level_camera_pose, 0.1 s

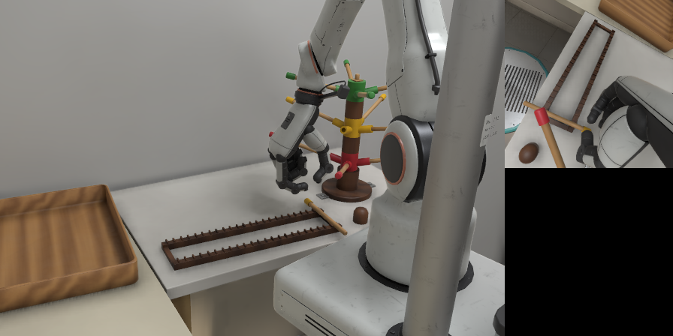R 147 549 1153, 42 91 3, -86 41 -31, 5, tips 24 48 155, 25 86 157, 9 61 105, -14 57 93, -30 55 84. Base. Camera 617, 1 40 92, 100 -2 0
R537637538542591503414541469005t500500500i500500500m500500500r500500500l500500500 B500500500

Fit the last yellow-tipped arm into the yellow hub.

R537640538538592506415537463004t499500500m500500499
